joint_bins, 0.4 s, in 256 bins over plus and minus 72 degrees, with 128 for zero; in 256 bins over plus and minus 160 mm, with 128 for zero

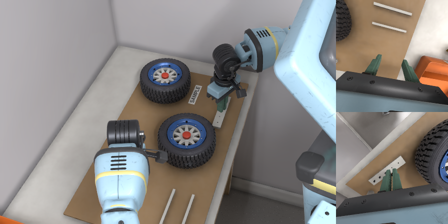R joints 96 36 -92 89 -97 82 60, 520 -193 73, 1 1 -100, 11 99 1, 5. L joints 101 43 -87 92 -92 91 -111, 515 245 148, 0 1 -100, -33 94 1, 57. Torso joints 487. Base. Camera 43 627 1078, 45 -51 -74, -78 -63 -4

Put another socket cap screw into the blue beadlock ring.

136 110 131 115 134 136 116 1 128 128 128 128 128 128 128 131 128 128 128 128
